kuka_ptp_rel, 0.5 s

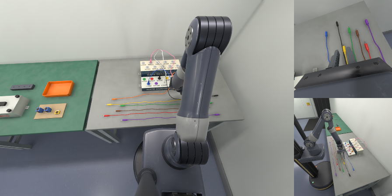R joints 0 48 112 -79 48 -28, 424 -161 76, 11 -73 -68, -99 -14 0, 26. Torso joints 531. Base. Camera 8 156 740, 49 1 -87, 3 -100 0

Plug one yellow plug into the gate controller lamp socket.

PTP_REL {A1 0.20, A2 3.53, A3 -0.90, A4 -2.43, A5 0.38, A6 3.53}
